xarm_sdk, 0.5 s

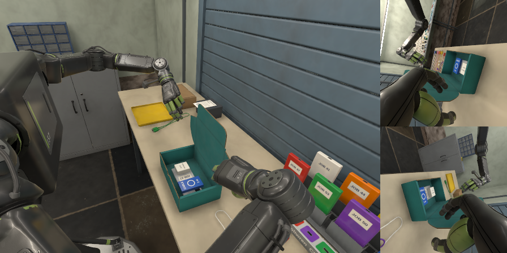R 491 -238 174, 44 32 -84, -42 90 12, 47, tips 15 16 124, 24 78 126, 6 77 125, -10 40 66, -21 39 59. L 509 172 174, 42 -35 -84, 48 87 -12, 47, tips 15 -15 125, 24 -78 126, 6 -77 126, -10 -40 66, -21 -39 60. Base. Camera 235 -510 592, 36 76 -55, 91 -42 2
right.set_servo_cartesian([491.4, -237.9, 174.2, 171.9, 32.2, -159.5])
right.set_gripper_position(413)
right.move_thumb(15.2, 15.9, 124.2)
right.move_index(23.5, 77.6, 125.6)
right.move_middle(6.0, 77.3, 125.4)
right.move_ring(-10.0, 40.1, 65.9)
right.move_little(-21.3, 39.2, 59.2)
left.set_servo_cartesian([509.3, 172.1, 174.3, -171.9, 32.2, 155.2])
left.set_gripper_position(418)
left.move_thumb(15.2, -15.3, 124.7)
left.move_index(23.6, -77.8, 125.5)
left.move_middle(6.3, -77.4, 125.6)
left.move_ring(-10.0, -40.2, 66.0)
left.move_little(-21.1, -39.2, 59.6)
base.move(0.0, 0.0, 0.0)

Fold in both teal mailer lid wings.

right.set_servo_cartesian([517.9, -209.5, 174.6, 178.0, 43.9, -124.7])
right.set_gripper_position(415)
right.move_thumb(15.3, 15.8, 124.2)
right.move_index(23.5, 77.8, 125.7)
right.move_middle(6.0, 77.5, 125.4)
right.move_ring(-10.0, 40.2, 66.5)
right.move_little(-20.7, 38.8, 59.3)
left.set_servo_cartesian([533.3, 140.3, 173.4, -178.1, 44.1, 120.1])
left.set_gripper_position(417)
left.move_thumb(15.1, -15.6, 124.7)
left.move_middle(6.3, -77.4, 125.7)
left.move_ring(-10.1, -39.8, 66.1)
left.move_little(-21.1, -39.1, 58.9)
base.move(-0.1, 0.2, 0.0)
